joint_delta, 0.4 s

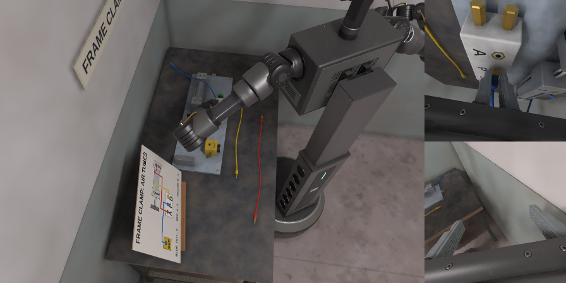R joints -34 54 52 119 -62 11 -120, 397 -489 333, 72 49 -49, 56 -83 -1, 110. L joints -16 65 -32 116 -13 -18 46, 352 346 77, 52 -41 -75, 62 78 1, 13. Torso joints 891. Base. Camera -569 788 1389, 48 -22 -85, -41 -91 0

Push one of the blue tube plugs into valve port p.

R500501501500500500500500 L509504499509483484514487 B500500500
